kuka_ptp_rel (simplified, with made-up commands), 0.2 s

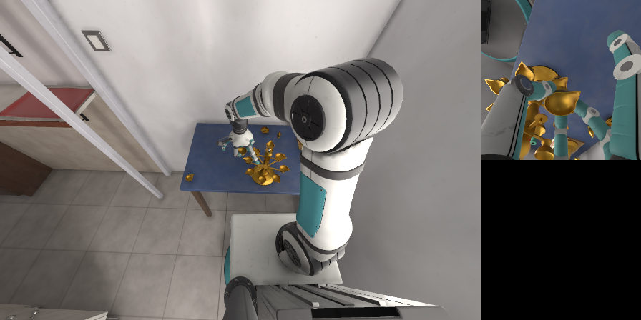R joints -24 16 116 -6 49 57, 484 170 213, 2 -8 -100, 88 -48 5, 33, tips 0 -24 147, 89 -29 144, 14 19 146, -15 21 147, -95 -31 143. Torso joints 692. Base. Camera 12 187 845, 55 -1 -84, -1 -100 0

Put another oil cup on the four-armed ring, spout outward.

PTP_REL {A1 3.91, A2 -4.37, A3 2.07, A4 -0.01, A5 1.73, A6 -6.52}
GRIP(18.0)
